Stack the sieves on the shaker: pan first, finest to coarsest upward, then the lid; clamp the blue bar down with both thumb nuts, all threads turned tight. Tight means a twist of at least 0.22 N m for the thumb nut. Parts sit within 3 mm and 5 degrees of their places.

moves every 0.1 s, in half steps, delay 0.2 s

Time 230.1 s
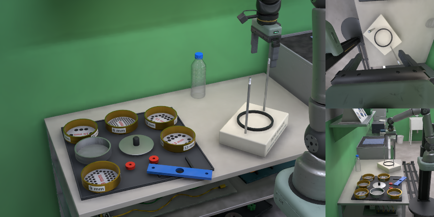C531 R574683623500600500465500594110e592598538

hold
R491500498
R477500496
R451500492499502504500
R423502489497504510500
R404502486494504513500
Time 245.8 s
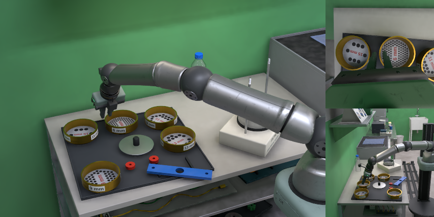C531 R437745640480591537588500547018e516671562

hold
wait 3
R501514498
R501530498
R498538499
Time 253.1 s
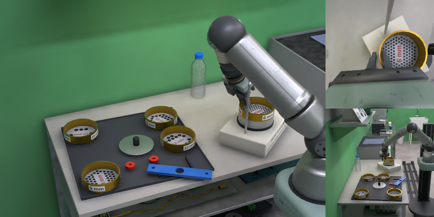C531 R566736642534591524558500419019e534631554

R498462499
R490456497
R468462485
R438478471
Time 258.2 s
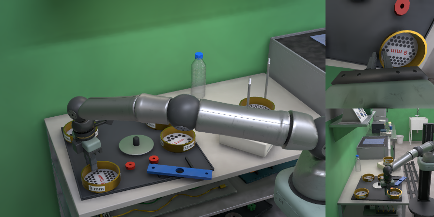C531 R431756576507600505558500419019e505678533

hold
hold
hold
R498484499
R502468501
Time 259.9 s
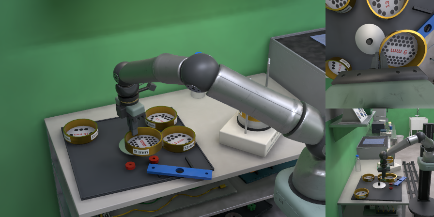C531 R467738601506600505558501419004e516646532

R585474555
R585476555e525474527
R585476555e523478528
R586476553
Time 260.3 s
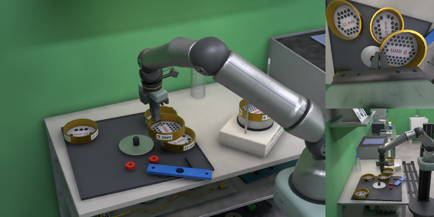C531 R486732613506600505558501419004e522638537

R588476554
R588478554
R588478552
R589480550
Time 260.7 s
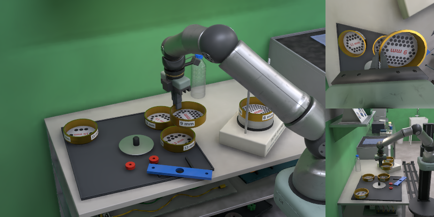C531 R505728625506600505558500419004e528632544

R590482549
R593484546
R596484538
R599488532498500499500
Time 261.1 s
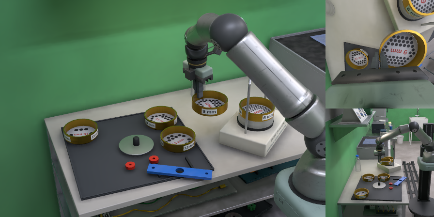C531 R525723637506600505558500419004e535628552

R600492522
R602496511
R593498499
R577498493
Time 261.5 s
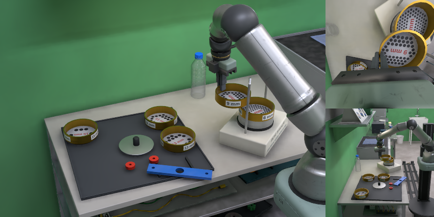C531 R546721644507600505558500419004e543625559

R553498490e516490500
R533498492e507496498
Re501498498
R504498498
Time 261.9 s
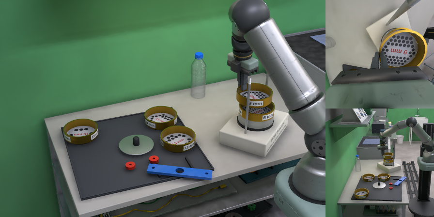C531 R564721643507600505558500419004e550621560

hold
hold
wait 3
R501508498
R501518498500500500500
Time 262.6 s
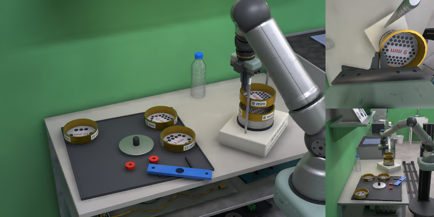C531 R565721642507600505558500419004e550620560

R500522497
R501520496500500500500
R500518497
R500514500
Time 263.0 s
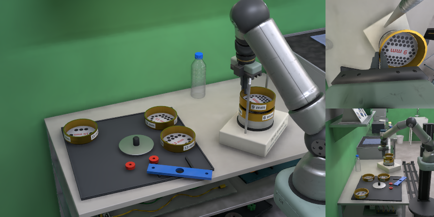C531 R565725642507600505558500419004e550621561

R500508500
R501504498
hold
hold
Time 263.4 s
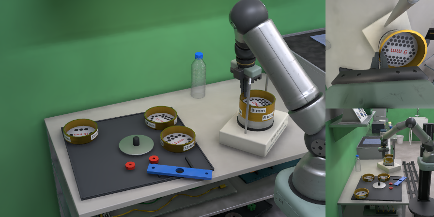C531 R566727642506600505558501419004e549622562

hold
hold
hold
R500506500500500500515
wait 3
R501490498
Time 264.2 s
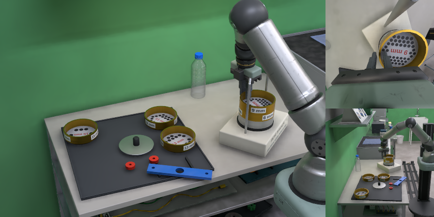C531 R566728642506600505558501419019e549622562

R501474498
R494460500
R483452501
R459466502501496498500
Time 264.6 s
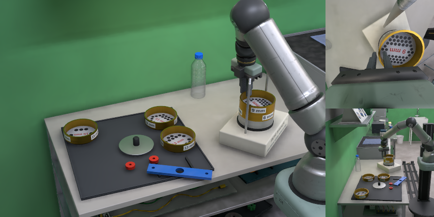C531 R566724642506600505558501419019e550621561

R428490504503492497500
R404512504504488495500
R395522505505484494500
R394526504505480494500
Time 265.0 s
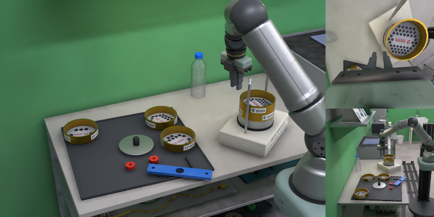C531 R554719642507599507561501421019e547621557

R395528505505480494500
R397530503505480494500
R397534503507480492500
R397538506508482494500
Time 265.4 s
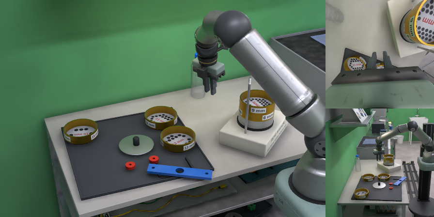C531 R531725643511599512572500431019e537628555

R400542506507482495500
R414550505505482497500
R432560502505484497500
R458556503504490498500e472548502
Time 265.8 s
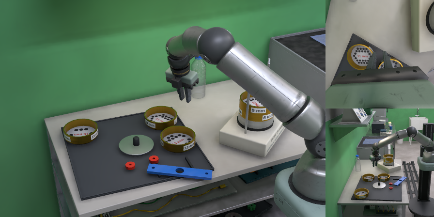C531 R509734644514597518581499442019e527639554

R482542503503496500500
R497524500
R501510498
hold
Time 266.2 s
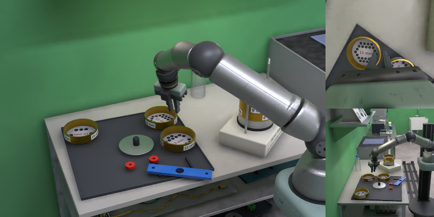C531 R501745645514597522585500447019e521649555

hold
hold
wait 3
R500516500
R500530500500498500500
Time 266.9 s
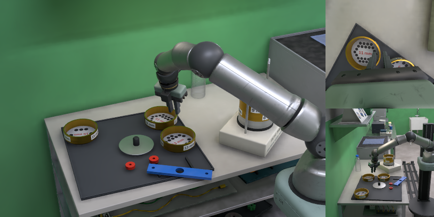C531 R501745645514597522585500447019e521650555

R502538501
R502536501
R499530502
R498524499
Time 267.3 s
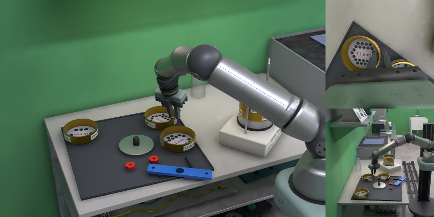C531 R501752645514597522585500448019e520652556

R498514499
R500508500
hold
hold
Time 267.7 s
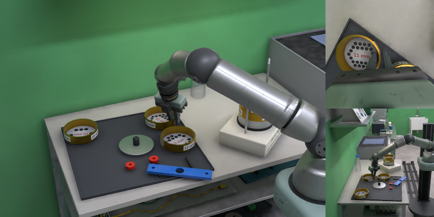C531 R501756645514597522585500448019e519655557

R500500500500500500481
hold
hold
hold
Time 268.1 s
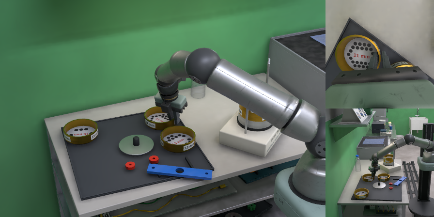C531 R501756645514597522585500448004e519656557

hold
hold
R500484500
R503464500
R523444498
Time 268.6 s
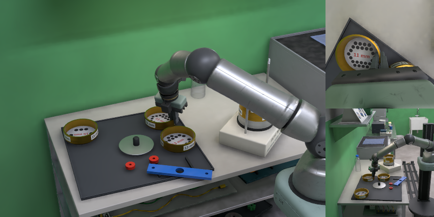C531 R501756645513597522585500448004e519655557

R546430495
R567428492
R579434488
R584438488
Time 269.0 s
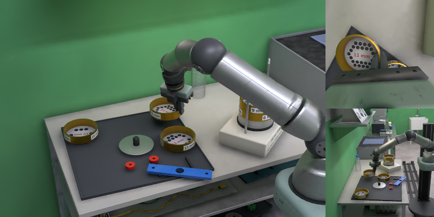C531 R508744644514597522585500448004e522647555

R586438489
R585440487
R585440487
R587444485
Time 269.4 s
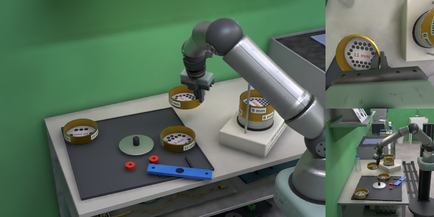C531 R527730641514597522585500448004e532632551

R590448485
R591454480
R593460475
R594468470
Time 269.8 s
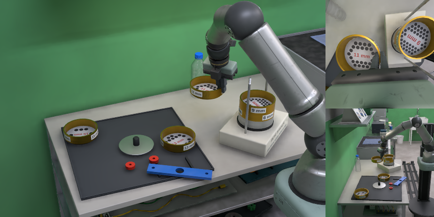C531 R546719638514597522585500448004e543619547

R597476467
R597488464
R594496462
R584500464
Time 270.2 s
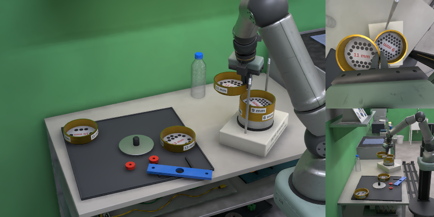C531 R567713631514597522585500448004e556609542

R570502468
R549502476
R530500486
hold
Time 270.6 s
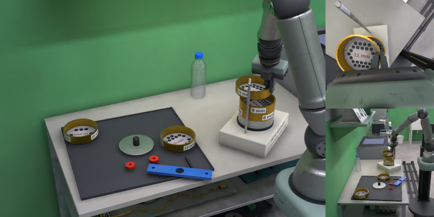C531 R585713623514597522585500448004e568603539

R503498500
hold
hold
hold
R498498499503500503500
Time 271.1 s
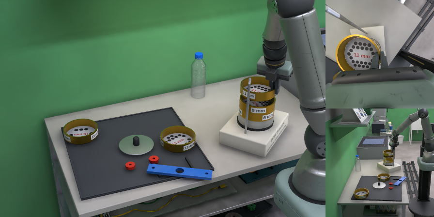C531 R587714622514597522585499448004e570602538

hold
R500498500
hold
hold
R500508500
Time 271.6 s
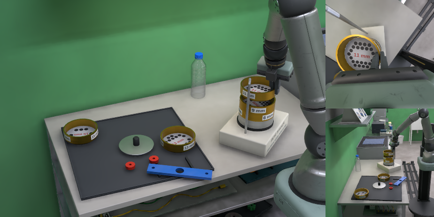C531 R587714622513596523585500448004e571602538

R501516498
R501520498500500503500
R501518498
R500516500
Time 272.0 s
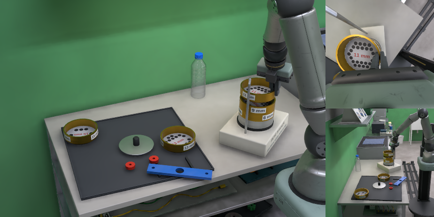C531 R587716622514596523585500447004e570603539

R500512500502500501500
R497508500
R500504500
hold
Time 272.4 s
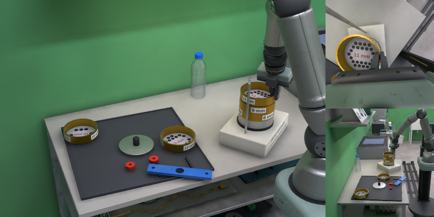C531 R587720622513597523585501448004e569604541

R500502500
hold
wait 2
R500504500500500500514
hold
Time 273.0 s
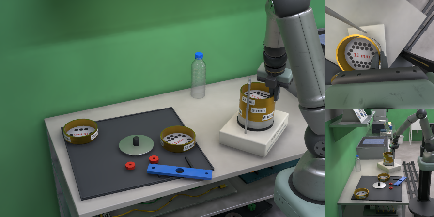C531 R587720622512597523585501447004e569604542

hold
hold
R500490500
R501474498
